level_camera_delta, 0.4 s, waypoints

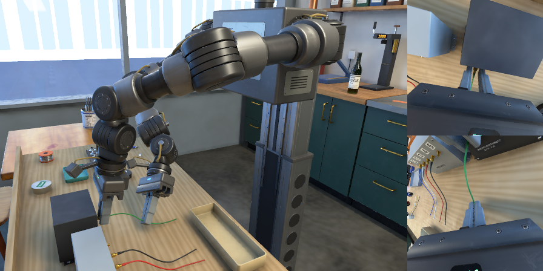R -140 486 674, -15 66 -73, -69 46 56, 1. L -234 440 621, -18 98 -9, -48 -1 88, 15. Base. Camera 512, 1 34 94, 100 -2 0

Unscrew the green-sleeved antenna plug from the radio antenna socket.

R500500500500500500499 L499498501477499488485 B500500500
